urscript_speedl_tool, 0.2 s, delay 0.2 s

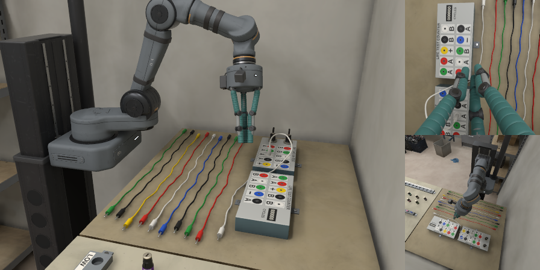R 121 368 922, 2 93 -38, -88 -16 -45, 14. Base. Camera 1340, 0 36 93, 100 -1 0

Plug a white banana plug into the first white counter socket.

speedl(in_tool([0.040, 0.103, 0.127, -0.58, 0.23, -0.86]), a=5)
rq_move(228)
set_base([0.000, 0.000, 0.00])
